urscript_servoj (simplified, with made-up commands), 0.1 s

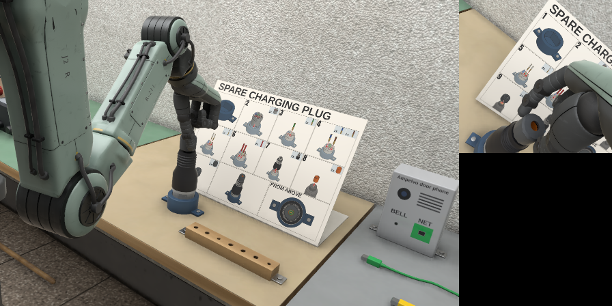R joints -5 1 133 -9 -98 10, 521 24 176, 0 0 -100, 99 -16 0, 6, tips -1 38 148, 42 73 150, 8 54 84, -13 51 74. Torso joints 687. Camera -284 -412 504, 86 36 -36, 42 -90 12
servoj([-0.0792, 0.0186, 2.3220, -0.1494, -1.7071, 0.1730])
rq_move(241)
set_thumb([-0.001, 0.038, 0.148])
set_index([0.042, 0.073, 0.150])
set_middle([0.008, 0.054, 0.084])
set_ring([-0.013, 0.051, 0.074])
set_torso([0.687])

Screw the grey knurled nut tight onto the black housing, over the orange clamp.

rq_move(255)
set_thumb([0.006, 0.042, 0.148])
set_index([0.037, 0.067, 0.149])
set_middle([0.008, 0.054, 0.083])
set_ring([-0.013, 0.051, 0.073])
